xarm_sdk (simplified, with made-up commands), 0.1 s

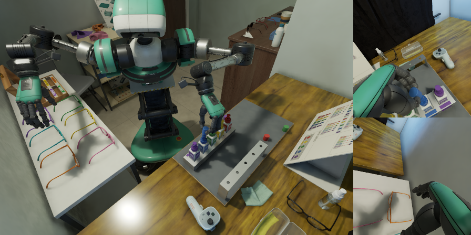R 443 -398 277, 0 0 -100, 100 0 0, 96, tips 15 -12 123, 21 106 124, 4 106 125, -13 107 122, -28 104 102. L 585 166 182, 12 -23 -97, -89 -46 0, 15, tips 16 -30 124, 24 -61 125, 6 -60 125, -10 -41 57, -21 -41 52. Base. Camera 1017 -14 706, -70 11 -70, 21 98 -5
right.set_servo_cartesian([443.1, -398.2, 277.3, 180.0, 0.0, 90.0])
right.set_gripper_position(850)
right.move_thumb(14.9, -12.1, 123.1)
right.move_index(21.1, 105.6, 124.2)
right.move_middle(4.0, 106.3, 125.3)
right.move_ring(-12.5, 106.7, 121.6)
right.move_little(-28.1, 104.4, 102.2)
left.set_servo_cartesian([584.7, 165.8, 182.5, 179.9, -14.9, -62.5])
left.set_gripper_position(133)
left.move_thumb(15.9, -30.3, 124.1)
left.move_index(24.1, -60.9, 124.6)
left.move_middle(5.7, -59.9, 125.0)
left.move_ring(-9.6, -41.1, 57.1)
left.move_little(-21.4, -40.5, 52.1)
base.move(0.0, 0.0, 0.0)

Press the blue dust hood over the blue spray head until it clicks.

right.set_servo_cartesian([443.4, -398.1, 277.0, 180.0, 0.0, 90.0])
right.move_thumb(14.9, -12.0, 123.1)
left.set_servo_cartesian([582.7, 162.2, 175.4, 179.7, -15.4, -64.3])
left.set_gripper_position(5)
left.move_thumb(16.8, -43.9, 120.5)
left.move_index(22.9, -54.9, 122.6)
left.move_middle(5.5, -52.8, 122.1)
left.move_ring(-10.1, -41.7, 56.5)
left.move_little(-21.1, -40.6, 52.1)
base.move(0.1, -0.1, 0.0)
